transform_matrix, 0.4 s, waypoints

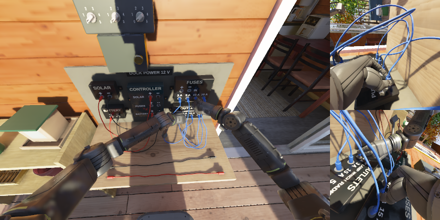R 593 -201 226, 97 0 -24, 0 100 0, 12, tips 13 22 104, 12 57 105, 5 37 62, -9 34 56, -18 33 50. L 598 -112 91, 71 -1 -71, 0 100 0, 1, tips 13 -29 104, 14 -48 106, 5 -38 52, -9 -36 47, -18 -35 43. Base. Camera 135 -6 654, 70 -4 -72, -6 -100 0
right matrix: -0.240 0.001 0.971 0.593 0.001 1.000 0.000 -0.201 -0.971 0.001 -0.240 0.226; gripper: 0.012; thumb: 0.013 0.022 0.104; index: 0.012 0.057 0.105; middle: 0.005 0.037 0.062; ring: -0.009 0.034 0.056; little: -0.018 0.033 0.050
left matrix: -0.707 0.004 0.707 0.598 0.001 1.000 -0.005 -0.112 -0.707 -0.003 -0.707 0.091; gripper: 0.001; thumb: 0.013 -0.029 0.104; index: 0.014 -0.048 0.106; middle: 0.005 -0.038 0.052; ring: -0.009 -0.036 0.047; little: -0.018 -0.035 0.043
base: 0.000 0.000 0.000

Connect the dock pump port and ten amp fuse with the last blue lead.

right matrix: -0.240 0.000 0.971 0.593 0.001 1.000 0.000 -0.201 -0.971 0.001 -0.240 0.226; thumb: 0.013 0.021 0.105; ring: -0.009 0.033 0.056
left matrix: -0.707 0.004 0.707 0.603 0.000 1.000 -0.005 -0.112 -0.707 -0.003 -0.707 0.091; gripper: 0.000; thumb: 0.016 -0.050 0.095; index: 0.017 -0.027 0.096; ring: -0.009 -0.036 0.046
